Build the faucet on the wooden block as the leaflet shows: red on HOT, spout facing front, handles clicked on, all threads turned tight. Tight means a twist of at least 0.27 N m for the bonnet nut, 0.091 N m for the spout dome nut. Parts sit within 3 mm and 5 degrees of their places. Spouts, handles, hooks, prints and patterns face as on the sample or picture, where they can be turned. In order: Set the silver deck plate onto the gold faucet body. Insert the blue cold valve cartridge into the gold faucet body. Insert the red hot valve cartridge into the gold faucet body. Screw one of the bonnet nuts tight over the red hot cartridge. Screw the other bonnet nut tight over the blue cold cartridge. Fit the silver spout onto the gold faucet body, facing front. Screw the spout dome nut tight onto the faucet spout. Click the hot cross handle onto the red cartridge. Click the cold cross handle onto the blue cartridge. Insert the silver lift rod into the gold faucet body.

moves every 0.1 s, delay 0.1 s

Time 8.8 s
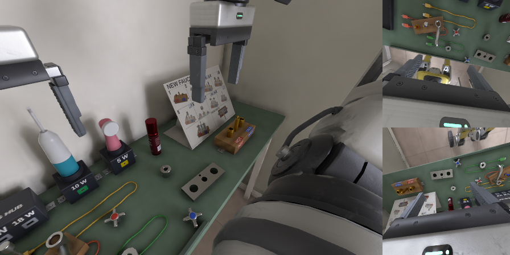C537 R516529324500600500432500427110e584490306 L451535288500600500568500573110e410495231 E453537

E576560
E559547
hold
hold
hold
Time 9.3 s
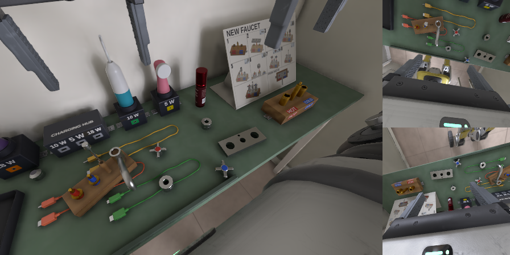C550 R541525318500600500414500448110e602485282 L469531301500600500586500552110e414491257 E469550

hold
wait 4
R502501501500502500500
R505503504500505501500
R508505506501509501500
R510507508501512502500
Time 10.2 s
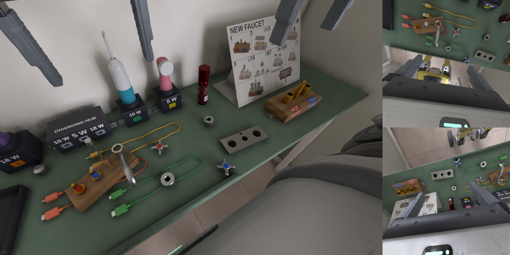C550 R543526318499600500412499453110e603487281 L469531301500600500586500551110e414491258 E470550

R512509509500514502500
R514512510500517502500
R516514512500520502500
R517517512500521502500e511517497
R518520512500523503500e512522499
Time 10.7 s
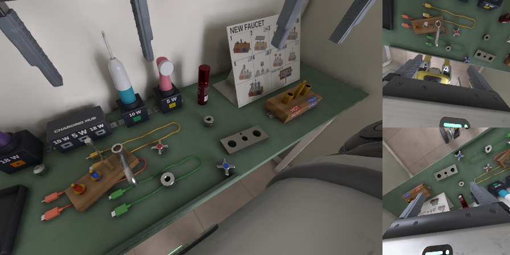C550 R550532324495600502402496483110e608494280 L469531301500600500586500551110e414491258 E470550

R517524512499524503500e512522499
R516526512498524502500e510521501
R514529512497524502500e509523503
R512531511497524502500e508525504
R510532510497524501500e507525505
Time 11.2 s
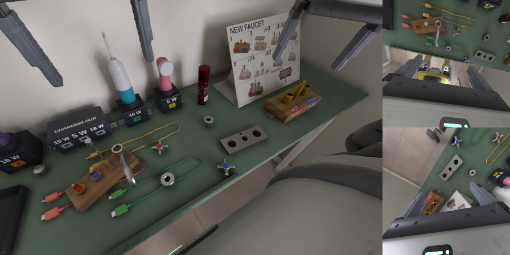C550 R559548331490600501406490531110e614507280 L469531301500600500586500551110e414491258 E470550

R507533509497523500500e505524507
R503534508497522500500e504524508
R500534507497521499500e502523510
R498533506497520499500e500521511
R496531505497518498500e499519512
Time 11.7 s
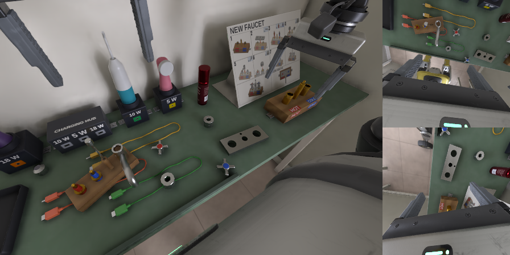C550 R560564335490600499423493564110e616519285 L469531301500600500586500551110e414491258 E470550

R494529505498516498500e498519513
R494527504499515497500e497515512
R493525504499513497500e497512512
R493522503499512497500e497511512
R493518503500510497500e497510511
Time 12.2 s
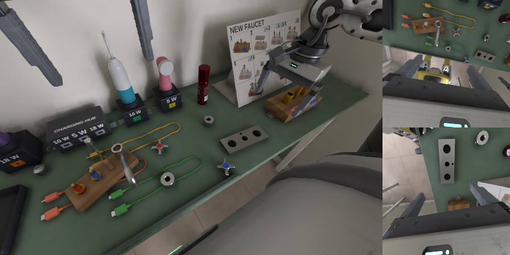C550 R557578337494600498444498583110e614527291 L469531301500600500586500551110e414490258 E470550

R494516502500509497500e496506510
R495514501501508497500e497505509
R496511501501506498500e497504507
R497508502501504499500e498503506
R498506501501503499500e498502505
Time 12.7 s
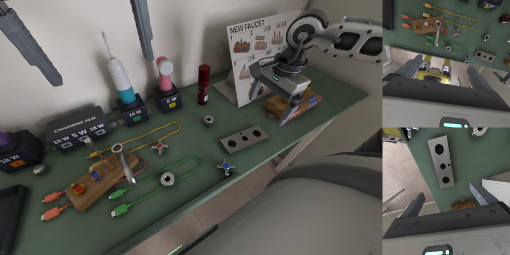C550 R554586338499600499457500590110e612530295 L469530301500600500586500551110e414490258 E470550

R498504501500502499500e499501504
Re499501502
R500500500
hold
hold
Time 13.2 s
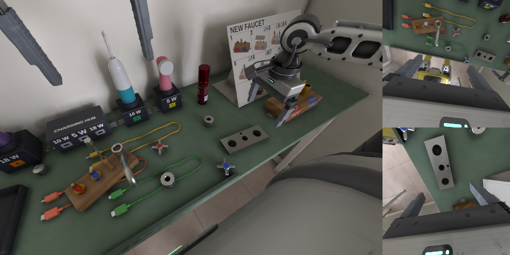C550 R554587339500600500459500591110e612530296 L469530301500600500586500551110e414490258 E470550

R501509500501500500479 L494500487500496500500
R501519499501500500474 L488500473500491500500
R500523499 L482500460500487500500
R500522500 L480500454500486500500
R500516500 L479500454500486500500e472494464
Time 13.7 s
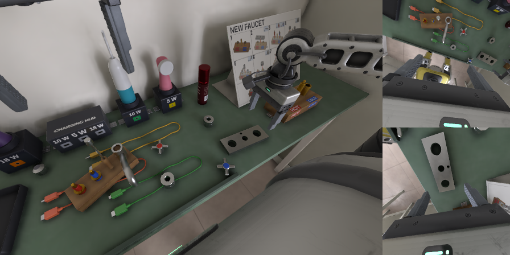C550 R554596339500600500459500591084e612530297 L463530286500600501576500565110e404489247 E470550

R500508500 L481499457499486500500
R500503500 L485500465499489500500
L489500476499492500500
L494500488
hold
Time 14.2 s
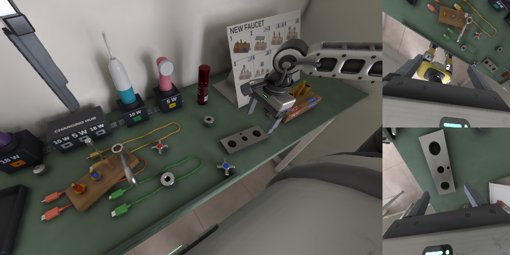C550 R554599339500600500459500591084e612530297 L456531271500600500564500577110e395489234 E470550

hold
L501500500500500500500
L500500500
hold
R500501500
R498507498
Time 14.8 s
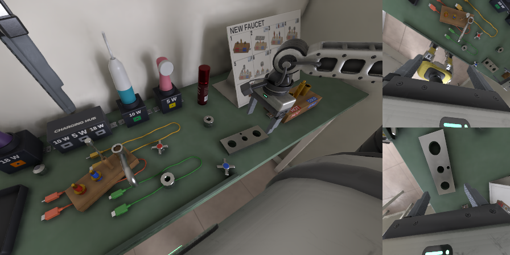C550 R554599339500600500459500591084e612530297 L456531270500600500564500577110e395489234 E470550

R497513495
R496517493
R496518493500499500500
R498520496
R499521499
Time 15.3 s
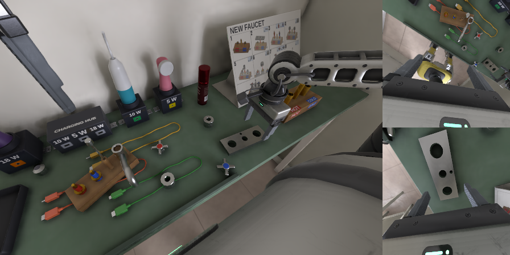C550 R552606336500600500458500591084e610530299 L456531270500600500564500577110e395489234 E470550

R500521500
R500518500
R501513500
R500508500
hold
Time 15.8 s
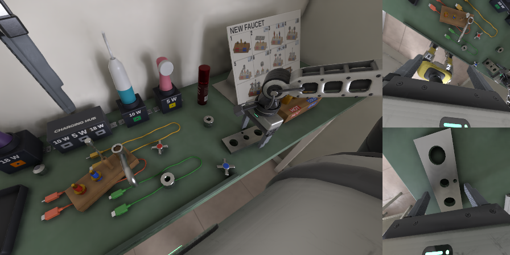C550 R552616336500600500458500591084e609532302 L456531270500600500564500577110e395489234 E470550

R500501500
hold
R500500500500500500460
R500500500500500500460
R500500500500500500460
